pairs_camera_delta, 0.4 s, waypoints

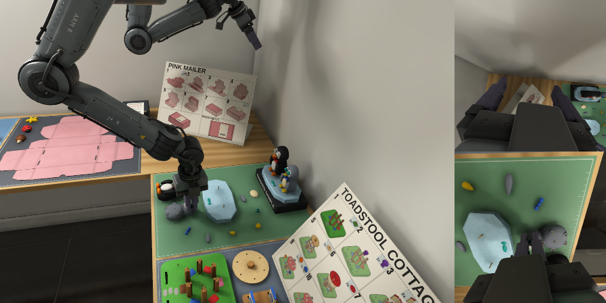R -113 169 928, -5 81 59, -93 18 -33, 11. L 108 -436 1172, 52 64 57, 15 59 -79, 94. Base. Camera 1514, 5 -81 -59

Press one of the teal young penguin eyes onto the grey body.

R: position x=+0 y=+4 z=+3 grip=-11
